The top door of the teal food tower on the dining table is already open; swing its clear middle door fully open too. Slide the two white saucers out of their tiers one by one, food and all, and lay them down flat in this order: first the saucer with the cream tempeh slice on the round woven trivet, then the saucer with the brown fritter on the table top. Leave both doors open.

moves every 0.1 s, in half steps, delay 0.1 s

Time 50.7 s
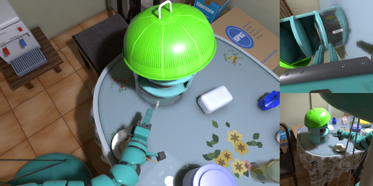C566 R516674312526529592493596472016e451639238

R531490554498488499500
R518496548498494499500
R509500544
R510500536
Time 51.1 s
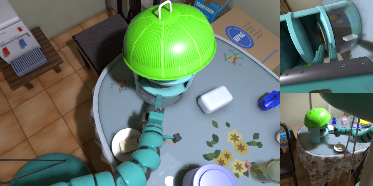C566 R522673324518529594495596472016e464635240

R505502532
R505500521
hold
hold
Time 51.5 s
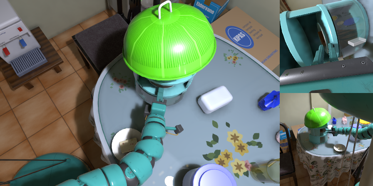C566 R523674330518529594495596471016e468633241

hold
hold
hold
R498496499
hold
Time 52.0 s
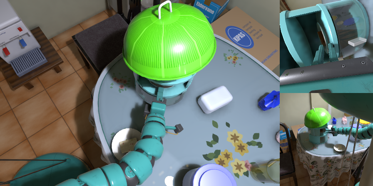C566 R523674329518529594495596471016e468633242

hold
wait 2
R498502499
hold
R497502501
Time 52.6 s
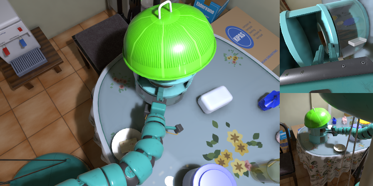C566 R523674329518529594495596471016e468633241

R497504501
hold
R497498501
hold
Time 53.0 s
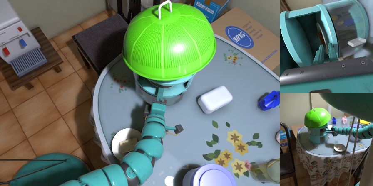C566 R524674329518529594495596472015e469633241

hold
hold
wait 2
R497498507
R497496514
